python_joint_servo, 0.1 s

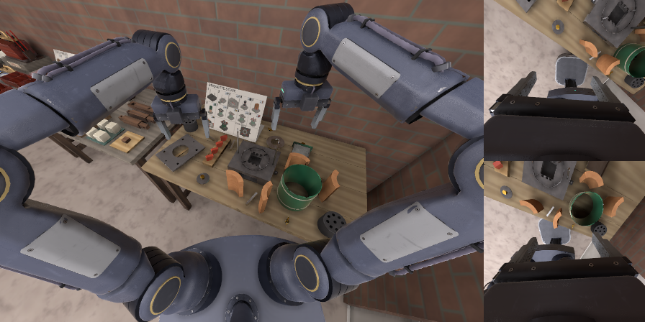R joints -9 11 17 79 -21 99 24, 406 -182 1277, 0 0 -100, 0 -100 0, 110. L joints -29 15 -5 82 -17 91 25, 422 141 1241, 0 0 -100, 0 -100 0, 110. Torso joints 587. Base. Camera 45 -4 1593, 60 -4 -80, -6 -100 0
right.servo_j([-0.151, 0.188, 0.291, 1.385, -0.372, 1.722, 0.414])
right.gripper.move(0.110)
left.servo_j([-0.500, 0.270, -0.081, 1.432, -0.296, 1.587, 0.437])
left.gripper.move(0.110)
torso.move(0.587)
base.move(0.000, 0.000, 0.000)

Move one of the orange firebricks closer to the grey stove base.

right.servo_j([-0.150, 0.189, 0.290, 1.384, -0.372, 1.721, 0.412])
left.servo_j([-0.500, 0.272, -0.081, 1.430, -0.297, 1.588, 0.438])
base.move(0.010, -0.056, 0.102)
